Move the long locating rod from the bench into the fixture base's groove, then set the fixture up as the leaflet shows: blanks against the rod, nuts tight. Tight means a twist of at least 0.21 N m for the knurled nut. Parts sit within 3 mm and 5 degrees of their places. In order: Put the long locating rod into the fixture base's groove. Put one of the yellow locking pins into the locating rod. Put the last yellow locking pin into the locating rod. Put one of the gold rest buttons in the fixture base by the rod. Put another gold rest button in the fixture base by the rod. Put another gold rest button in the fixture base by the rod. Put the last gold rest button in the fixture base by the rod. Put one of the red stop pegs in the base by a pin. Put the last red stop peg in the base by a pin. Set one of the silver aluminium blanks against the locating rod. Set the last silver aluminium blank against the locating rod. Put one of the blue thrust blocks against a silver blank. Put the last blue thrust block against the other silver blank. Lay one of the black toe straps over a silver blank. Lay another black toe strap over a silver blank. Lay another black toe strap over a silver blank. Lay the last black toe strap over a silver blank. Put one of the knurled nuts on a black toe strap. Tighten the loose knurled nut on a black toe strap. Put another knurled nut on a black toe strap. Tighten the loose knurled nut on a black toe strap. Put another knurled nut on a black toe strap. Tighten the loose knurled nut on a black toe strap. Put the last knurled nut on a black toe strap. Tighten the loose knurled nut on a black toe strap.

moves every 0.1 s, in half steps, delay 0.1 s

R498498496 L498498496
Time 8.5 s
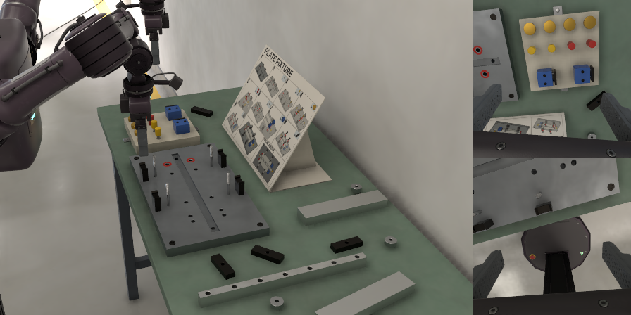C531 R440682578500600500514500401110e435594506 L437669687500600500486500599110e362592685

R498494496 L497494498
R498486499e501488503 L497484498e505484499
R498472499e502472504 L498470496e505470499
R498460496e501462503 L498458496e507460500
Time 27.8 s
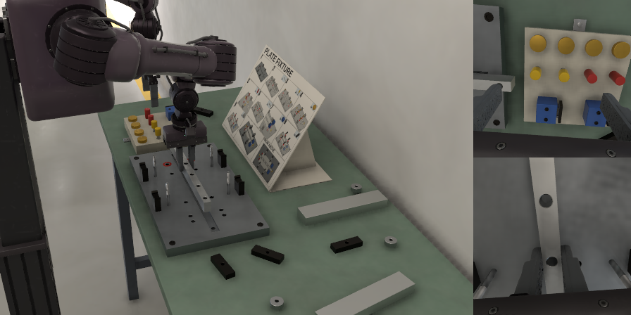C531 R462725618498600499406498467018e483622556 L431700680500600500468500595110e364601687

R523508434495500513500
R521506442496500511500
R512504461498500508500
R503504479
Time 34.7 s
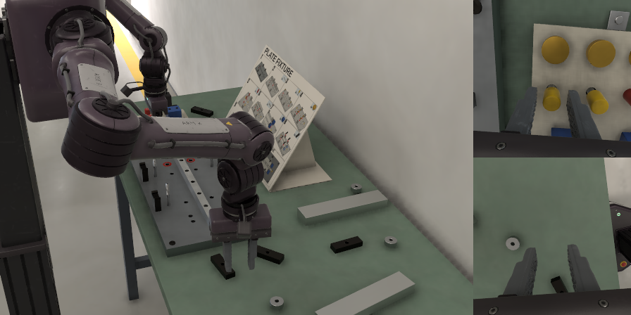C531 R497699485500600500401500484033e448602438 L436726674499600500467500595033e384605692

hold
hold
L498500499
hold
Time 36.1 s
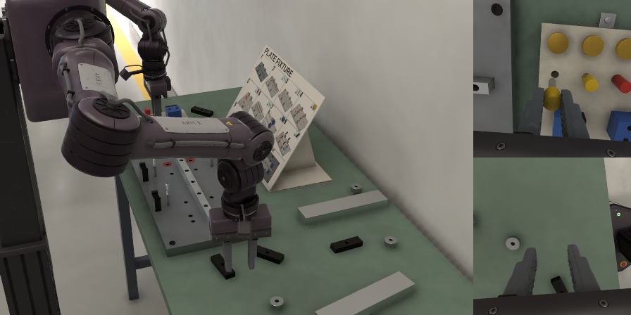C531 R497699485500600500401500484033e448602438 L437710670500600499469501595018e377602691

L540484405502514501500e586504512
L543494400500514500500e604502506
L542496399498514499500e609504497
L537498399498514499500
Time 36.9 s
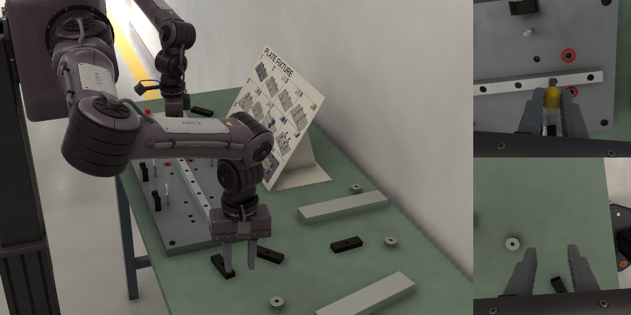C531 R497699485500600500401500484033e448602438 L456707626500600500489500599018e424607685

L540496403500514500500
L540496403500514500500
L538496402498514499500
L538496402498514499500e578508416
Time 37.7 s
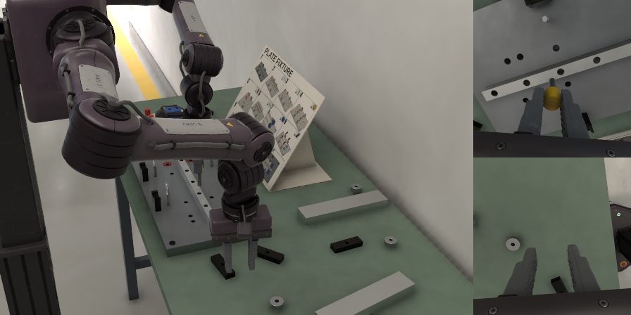C531 R497700485500600500401500484033e448602438 L474706582499600500511500599018e459612649

L538496406498514499500e537498403
L534498413500512500500
L524508440499508497500
L511518469499506497500
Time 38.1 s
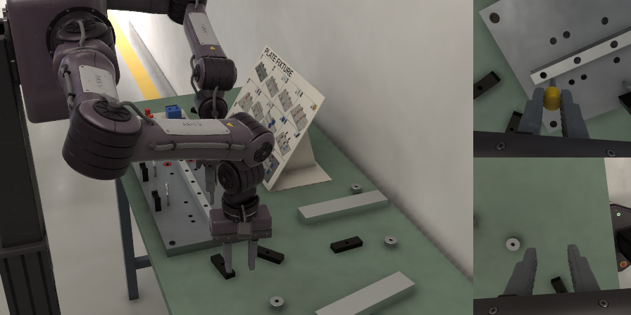C531 R497700484500600500401500484033e448602438 L482707563499600500519500598018e465613631

L502512492
L497502501
hold
hold
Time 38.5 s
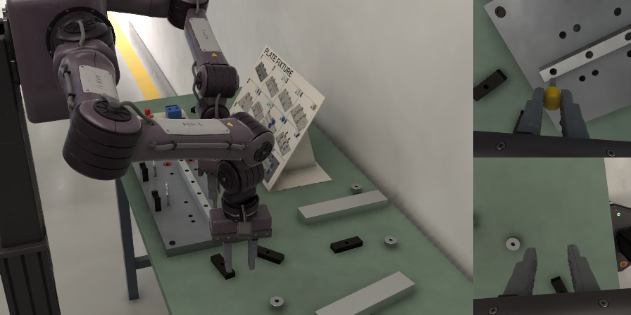C531 R497699485500600500401500484033e448602438 L483709562500600500521500598018e465614629

hold
hold
hold
hold
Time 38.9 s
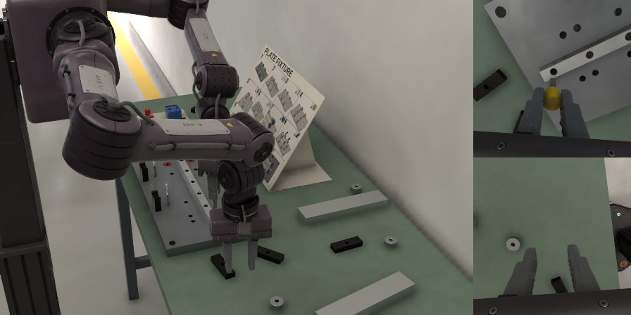C531 R497700484500600500401500484033e448602438 L483709562500600500521500598018e465614629

L495498504
hold
hold
hold
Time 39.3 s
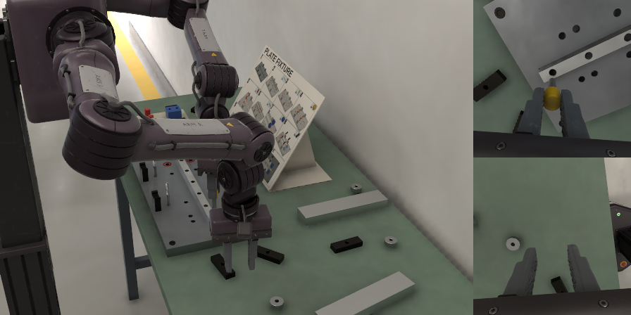C531 R497700485500600500401500484033e448602438 L482709562500600500521500598018e465614629

L496506502
L493514503
L491516504
L491514504
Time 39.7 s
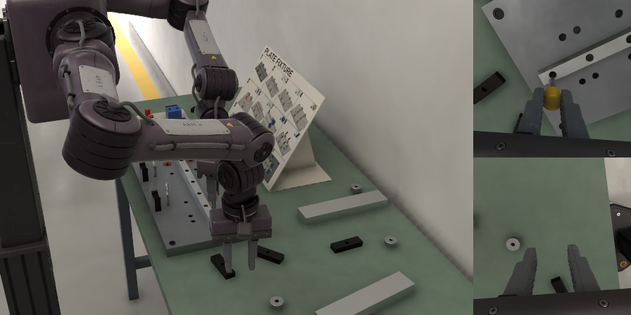C531 R497700485500600500401500484033e448602438 L482711563500600500521500598018e465616629

L493512503
L496510502
L497510501
L497512501
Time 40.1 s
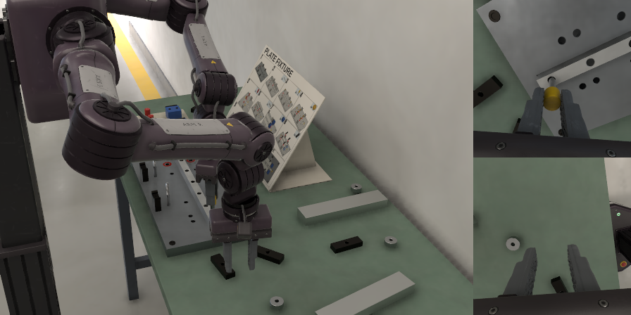C531 R497700485500600500401500484033e448602438 L481714563500600500521500598018e464617629

L497518501
L497524501
L496528502
L496528502
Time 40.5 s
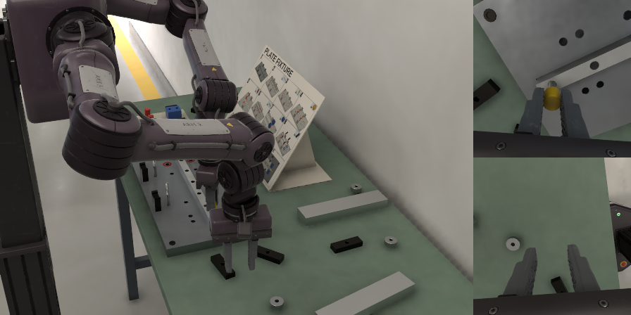C531 R497700485500600500401500484033e448602438 L481720563500600500521500598018e464620628

L499526502
L497526501
L496516502
hold
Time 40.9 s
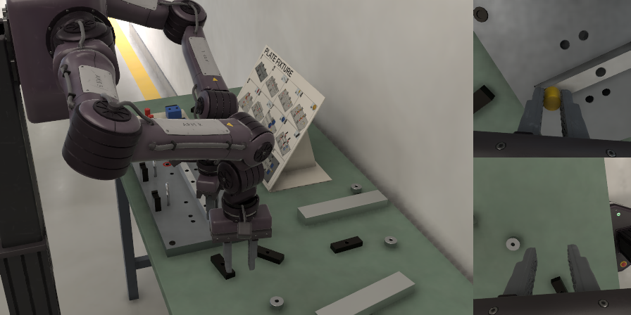C531 R497700485500600500401500484033e448602438 L481725563500600500521500598018e463623627

hold
L498500503500498500512
hold
hold
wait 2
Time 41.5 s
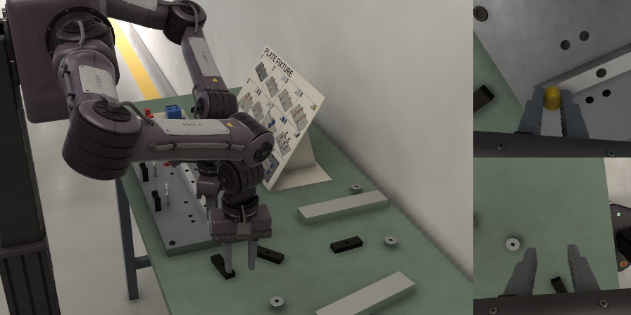C531 R497700485500600500401500484033e448602438 L481725563500600499520501598018e463623627

hold
L497500501
hold
L497490501e504488493
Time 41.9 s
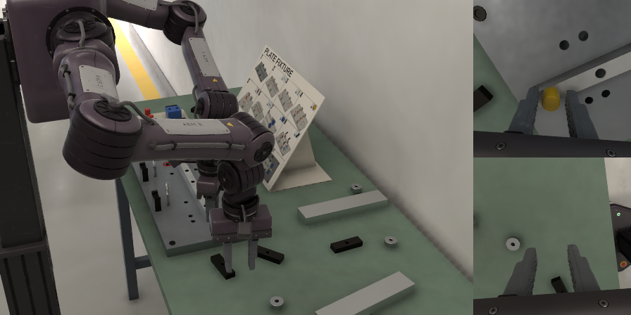C531 R497700485500600500401500484033e448602438 L481725563500600500520500598030e463623627

L497472501
L491456515500502500503
L479448543
L471456571
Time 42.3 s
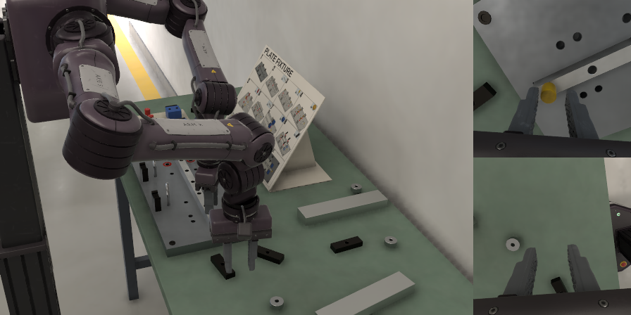C531 R497700484500600500401500484033e448601438 L480718565500600500520500598030e463619629

L463478592
L457494603e469484591
L455498606e461478593
L456496604500498500500
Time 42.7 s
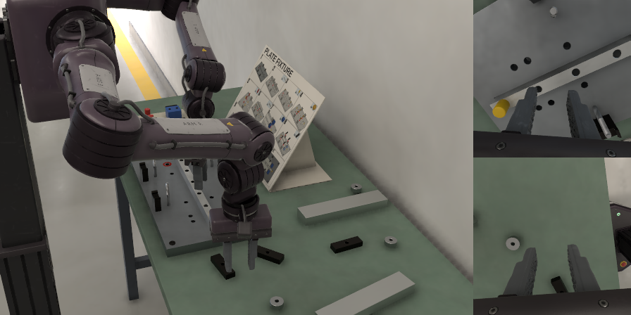C531 R497699485500600500401500484033e448602438 L471714589500600500520500598033e456613654

L456498602
L457500603
L456498604e428474578
L455498606
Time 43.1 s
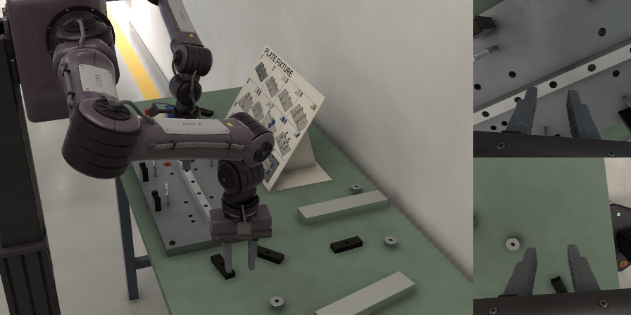C531 R497700485500600500401500484033e448602438 L463714608500600499520501598033e445611669

L458498605
L456498604
L457498603
L456498602
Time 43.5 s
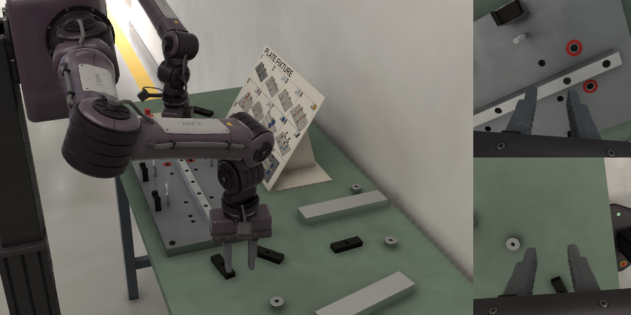C531 R497699485500600500401500484033e448602438 L453713634500600499520501598033e418605687

L457498603
L456498604502498501500
L455498606
L456498604
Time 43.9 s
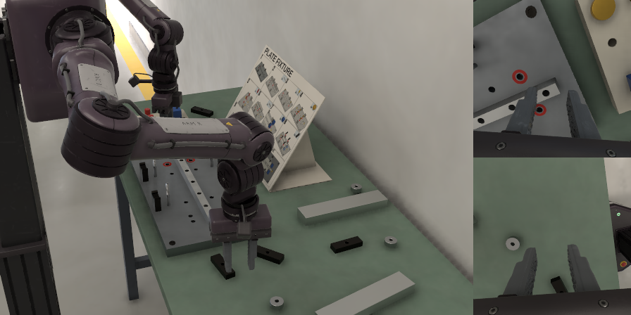C531 R497699485500600500401500484033e448602438 L444713657500600500519500598033e393602692

L457498603
L457498603
L458498601
L466504580
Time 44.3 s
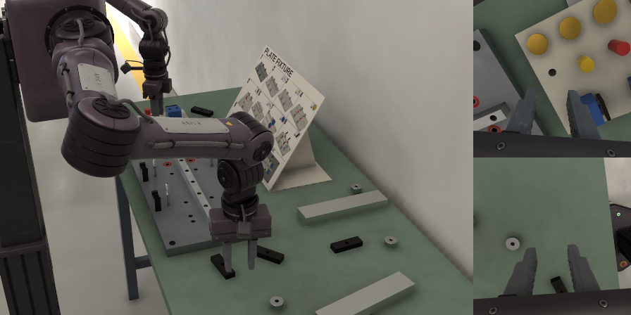C531 R497699485500600500401500484033e448602438 L436713676500600500519501598033e378602691

L478516548
L489518522
hold
L500500500
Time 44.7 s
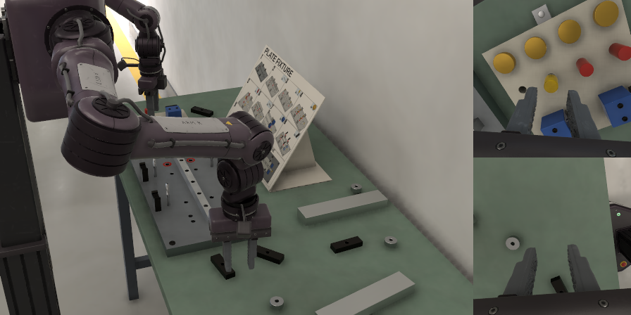C531 R497699485500600500401500484033e448602438 L432715686500600500519500598033e372602690

hold
hold
L497510498
L498522496
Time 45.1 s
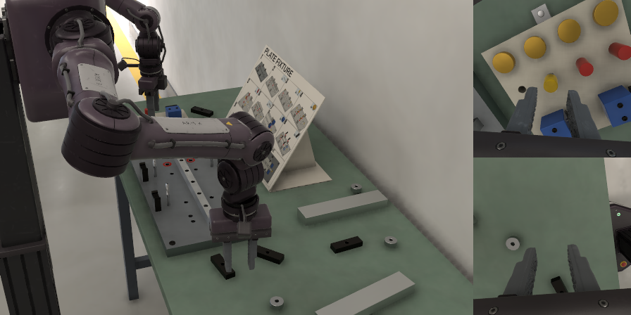C531 R497699485500600500401500484033e448602438 L432716686500600500519500598033e372602690

L499532497
L499538497
L498536499
L498526499
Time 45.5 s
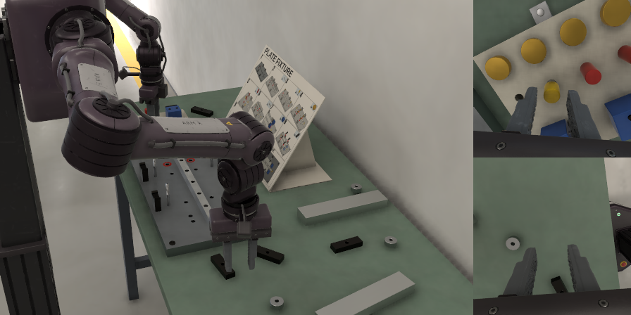C531 R497699485500600500401500484033e448602438 L432724686499600500519500598033e378603691

L498512499
hold
hold
L498498499500500500467
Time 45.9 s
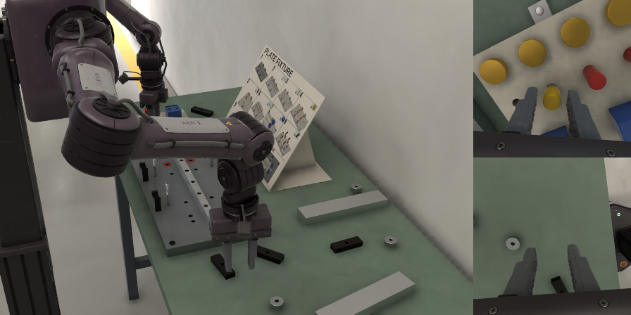C531 R497699485500600500401500484033e448602438 L432726686500600500519500598033e380604691

hold
L498500499
hold
hold
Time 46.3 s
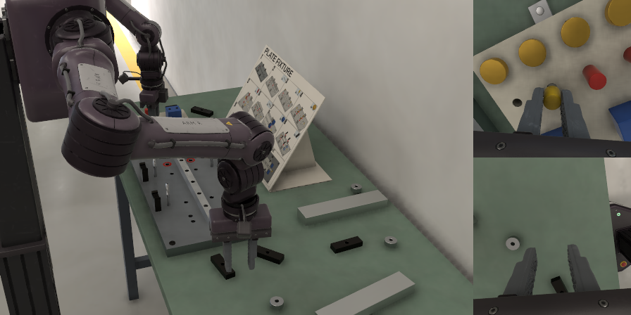C531 R497699485500600500401500484033e448602438 L432726686500600500519500598018e380604691

hold
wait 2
L498486499
L498466499
L498438499
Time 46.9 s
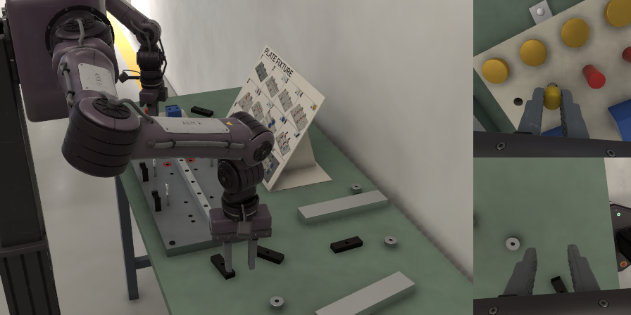C531 R497699485500600500401500484033e448602438 L432724685499600500519500598018e379603691

L500422496
L514430469
L531452440
L545474422
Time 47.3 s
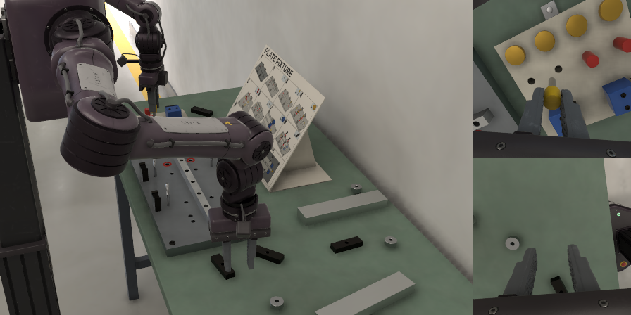C531 R497699485500600500401500484033e448602438 L434709681500600500519500598018e371601689

L549488415500502500500
L546494411
L544494410
L542494414498502499500
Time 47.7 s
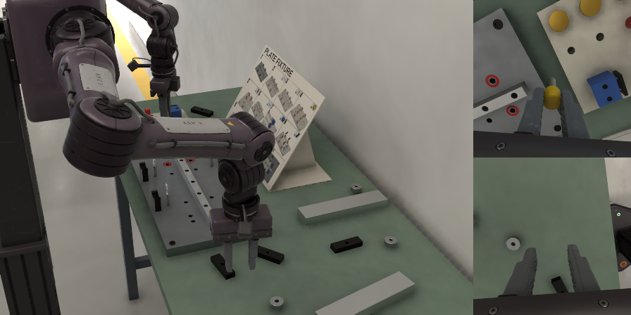C531 R497700485500600500401500484033e448602438 L446707660500600500519500598018e390603692

L538496420
L526508445
L513516475
L504512493
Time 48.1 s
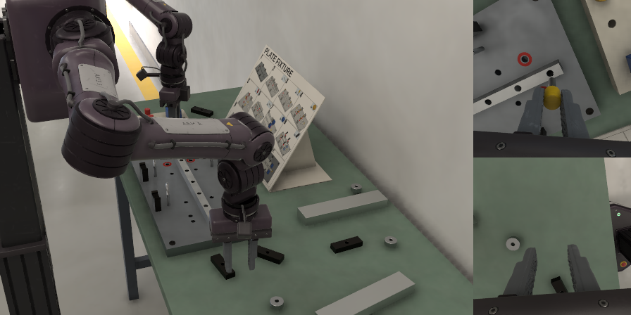C531 R497700485500600500401500484033e448602438 L453708648500600500520500598018e403605691

hold
hold
hold
L496506500
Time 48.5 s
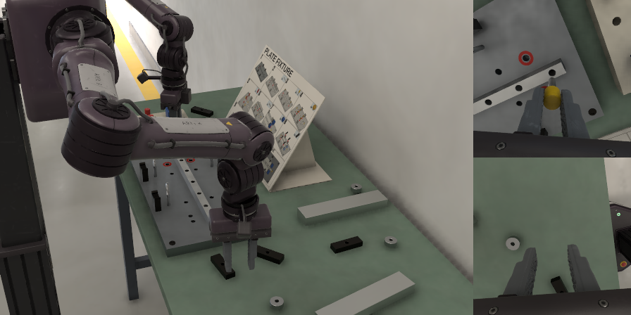C531 R497699485500600500401500484033e448602438 L453709648500600500520500598018e403606691

L495514501e508498498
L495518501
L495516501
L493518500
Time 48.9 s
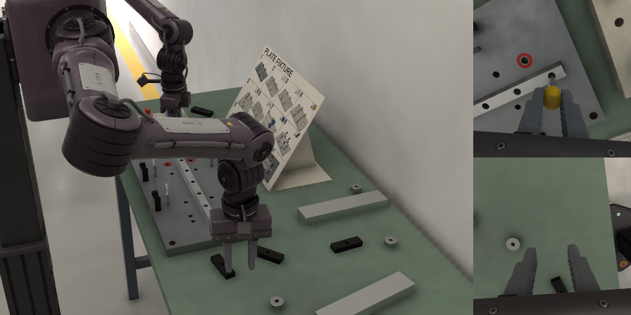C531 R497700485500600500401500484033e448601438 L452713648500600500520500598018e404606691

L496520500
L498524499
L497528501
L497528501
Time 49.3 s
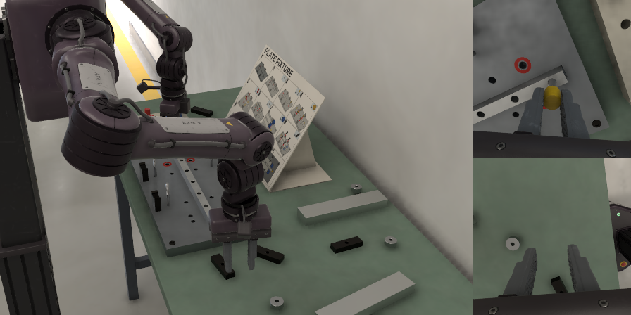C531 R497699485500600500401500484033e448601438 L452718648500600500520500598018e406608690

L497528501
L498528499
L497526501
L497516501
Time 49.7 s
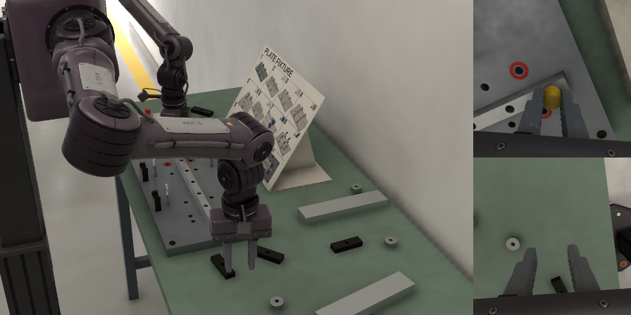C531 R497699485500600500401500484033e448601438 L452724648500600500520500598018e408611690

hold
hold
L497502501500500500512
hold
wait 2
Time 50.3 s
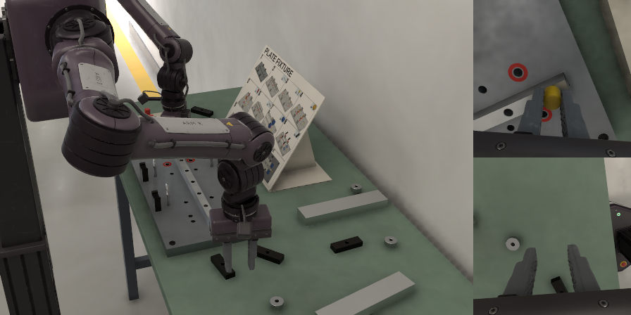C531 R497700485500600500401500484033e448601438 L452725648500600500520500598018e408611689

hold
hold
L497492501
L497478501
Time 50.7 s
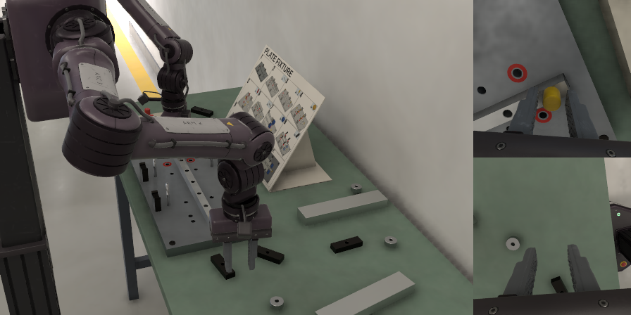C531 R497700485500600500401500484033e448601438 L452725648500600500520500598030e408611689

L491468507500512500512
L479464515500532500500
L463472527500554500500
L450486537500572500500
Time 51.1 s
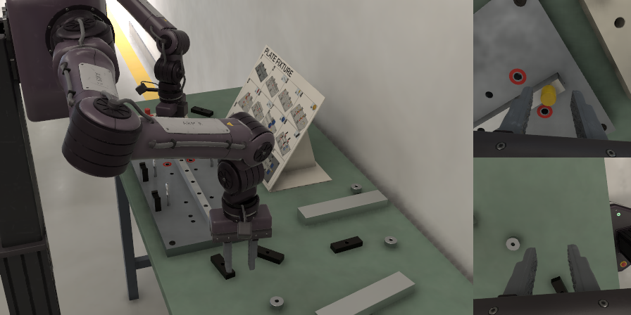C531 R497700485500600500401500484033e448601438 L448718651500600500543500591042e400607691

L447496543500582500500
L447500543500586500500
L446500540500588500500
L445500542501588498500
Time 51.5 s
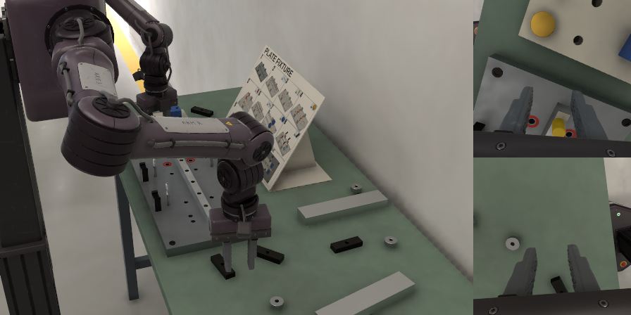C531 R497699485500600500401500484033e448601438 L438718659500600500584501554042e389605692

L445500542503586499500
L446500540502586501500
L457506533500570500500
L474516520500540500500
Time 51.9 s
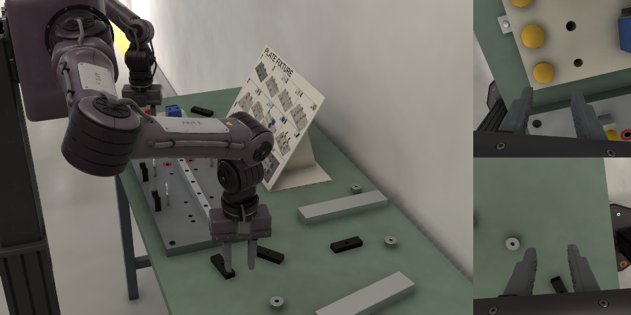C531 R497699485500600500401500484033e448601438 L426718668500600500600500493042e373602690

L488516509500516500500
hold
hold
hold
